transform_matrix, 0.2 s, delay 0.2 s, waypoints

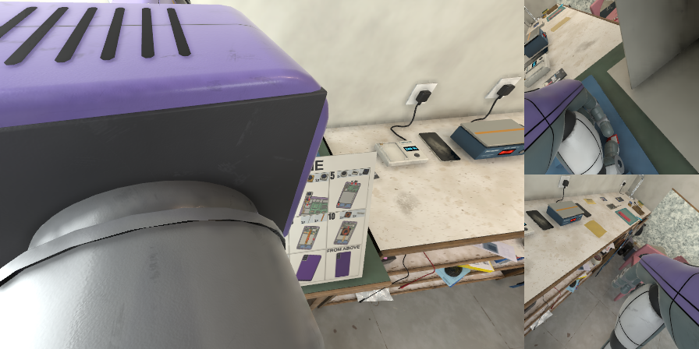R 355 -11 1266, 0 0 -100, 100 0 0, 96, tips 15 -12 123, 21 106 124, 4 106 125, -13 107 122. L 246 396 867, -4 -4 -100, -94 35 2, 0, tips 17 -35 106, 19 -57 107, 6 -43 70, -10 -41 62. Base. Head 70 50. Camera 65 73 1399, 22 61 -76, 94 -34 0
right matrix: -0.001 1.000 0.000 0.355 1.000 0.001 0.003 -0.011 0.003 0.000 -1.000 1.266; gripper: 0.096; thumb: 0.015 -0.012 0.123; index: 0.021 0.106 0.124; middle: 0.004 0.106 0.125; ring: -0.013 0.107 0.122
left matrix: -0.347 -0.937 -0.035 0.246 -0.936 0.348 -0.045 0.396 0.054 0.017 -0.998 0.867; gripper: 0.000; thumb: 0.017 -0.035 0.106; index: 0.019 -0.057 0.107; middle: 0.006 -0.043 0.070; ring: -0.010 -0.041 0.062
base: 0.000 0.000 0.000
head: 1.226 0.867

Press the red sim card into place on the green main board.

right matrix: -0.001 1.000 0.000 0.354 1.000 0.001 0.003 -0.011 0.003 0.000 -1.000 1.266
left matrix: -0.347 -0.937 -0.035 0.246 -0.936 0.348 -0.045 0.396 0.054 0.017 -0.998 0.870; thumb: 0.017 -0.037 0.105; index: 0.018 -0.056 0.107; ring: -0.010 -0.041 0.061
head: 1.215 0.865
